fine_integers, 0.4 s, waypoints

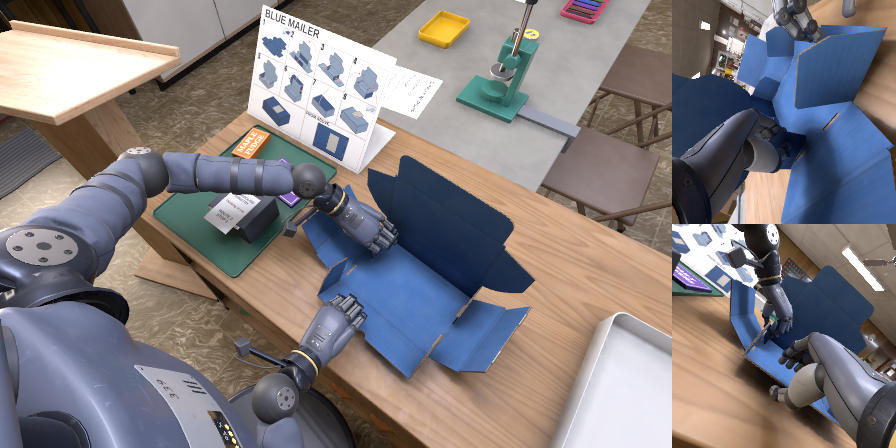R 363 56 51, 53 11 -84, 83 17 54, 36, tips 15 21 125, 21 73 126, 4 73 125, -13 73 121, -28 75 109. L 541 132 40, 43 -11 -90, 2 99 -11, 0, tips 19 -52 118, 22 -64 123, 4 -61 119, -12 -81 122, -28 -83 109. Base. Camera 213 -135 794, 34 41 -85, 73 -68 -4
36312,5640,5080,17178,21029,6132,3622,1518,2138,12458,2082,7259,12553,419,7261,12488,-1267,7335,12149,-2755,7534,10915,54138,13236,3989,-106,26915,-1570,0,1859,-5200,11839,2229,-6447,12337,367,-6080,11889,-1228,-8075,12185,-2757,-8307,10944,0,0,0

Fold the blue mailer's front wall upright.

38575,5427,5251,17418,19098,6846,3645,1533,2114,12385,2081,7252,12480,418,7205,12494,-1270,7340,12151,-2748,7521,10915,54043,13325,3459,-87,27027,-1502,0,2177,-7329,10457,2126,-5010,11801,497,-5180,11550,-1231,-8056,12183,-2741,-8355,10896,-4,0,-3
